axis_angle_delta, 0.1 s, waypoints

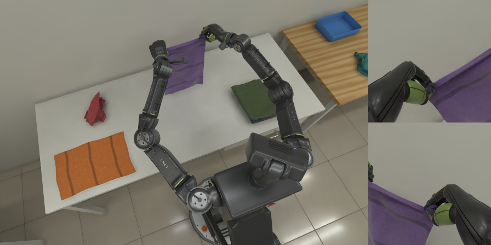R 757 -91 1216, 45 49 -75, 82 10 56, 0, tips 12 51 119, 21 55 125, 2 59 127, -13 49 122, -27 51 109. L 752 123 1218, 55 -14 -82, -82 7 -57, 0, tips 17 -47 121, 16 -62 125, 4 -56 124, -13 -53 121, -28 -55 110. Base. Camera -37 288 2066, 41 -13 -90, -35 -94 -2

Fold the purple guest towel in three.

right position: 0.1 -0.1 0.1; rotation: 0.36 0.18 -0.92 0.1; thumb: 0.9 2.7 -1.7; index: -0.1 -2.3 -1.1; middle: 0.3 -1.6 -0.9; ring: 0.0 0.0 0.0; little: 0.0 0.0 0.0
left position: -0.1 0.0 0.0; thumb: 0.4 -2.9 -1.8; index: 0.4 2.5 -1.0; middle: 0.1 0.9 -0.5; ring: 0.0 0.0 0.0; little: 0.0 -0.1 0.0
base: 0.0 0.1 0.0
